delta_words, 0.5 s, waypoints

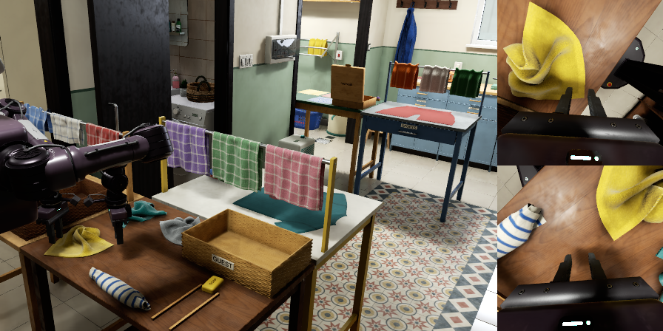R -417 759 1330, 0 100 0, -40 0 92, 32. L -633 767 1336, 0 100 -1, -22 -1 -98, 30. Base. Camera 839, 1 34 94, 100 -3 0

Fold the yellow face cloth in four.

R left 46 down 11 away 59 ccw 24 L left 21 down 13 away 12 ccw 6 B500500500
